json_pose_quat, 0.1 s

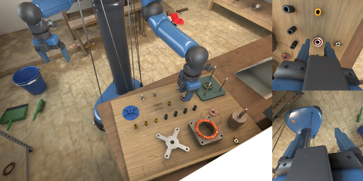R 216 -245 159, 0 0 -100, 0 -100 0, 94. L 391 356 47, 0 0 -100, -98 -21 0, 43. Base. Camera 812 155 635, -62 -3 -79, 3 100 -6
{"right": {"position": [0.216, -0.245, 0.159], "rotation": [0.001, -1.000, 0.000, -0.001], "gripper": 0.094}, "left": {"position": [0.391, 0.356, 0.047], "rotation": [0.001, -0.776, 0.630, 0.001], "gripper": 0.043}, "base": [0.000, 0.000, 0.000]}

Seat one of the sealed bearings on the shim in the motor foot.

{"left": {"position": [0.391, 0.356, 0.033], "gripper": 0.027}}
